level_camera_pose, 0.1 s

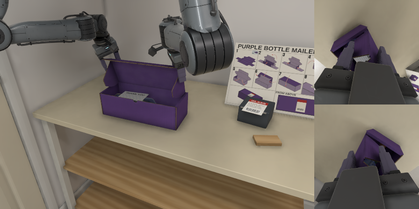R 79 357 918, 15 94 31, 26 27 -93, 56. L -214 357 1050, 14 94 31, 87 -27 41, 56. Base. Camera 567, -2 47 88, 100 3 0
R520589479515594531526527407056 L447589513514594531587473541056 B500500500

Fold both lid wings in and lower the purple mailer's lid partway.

R518592476520587544528538412056 L445592509520587544585462537056
